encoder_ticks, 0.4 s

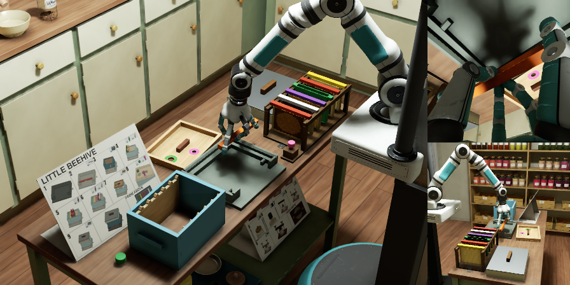R joints -28 31 111 -7 32 34, 528 230 102, 12 -1 -99, 99 -1 12, 14, tips 0 -17 146, 90 -29 145, 7 12 144, -8 12 145, -98 -31 142. Torso joints 690. Base. Camera -604 1850 1488, 49 -65 -58, -80 -60 0
1732,2402,3314,1971,2408,2431,14,0,-17,146,90,-29,145,7,12,144,-8,12,145,-98,-31,142,690,0,0,2048

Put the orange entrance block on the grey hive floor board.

1604,2375,3376,1948,2385,2581,0,0,0,136,89,-29,145,11,1,140,-10,0,140,-100,-32,139,690,0,0,2048
